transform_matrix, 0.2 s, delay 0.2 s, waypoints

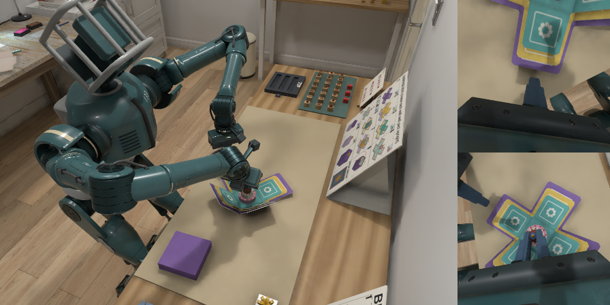R 468 17 76, 0 49 -87, 100 -1 0, 12. L 352 137 40, 5 -4 -100, -71 -71 0, 0. Base. Camera 724 -663 837, -31 69 -66, 92 39 -3
right matrix: 0.009 1.000 0.004 0.468 0.870 -0.010 0.493 0.017 0.493 -0.001 -0.870 0.076; gripper: 0.012
left matrix: 0.707 -0.706 0.046 0.352 -0.705 -0.708 -0.043 0.137 0.063 -0.002 -0.998 0.040; gripper: 0.000
base: 0.000 0.000 0.000

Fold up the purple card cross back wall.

right matrix: 0.009 1.000 0.004 0.469 0.866 -0.010 0.501 0.017 0.501 -0.001 -0.866 0.072; gripper: 0.008
left matrix: 0.707 -0.706 0.046 0.358 -0.705 -0.708 -0.043 0.132 0.063 -0.002 -0.998 0.023
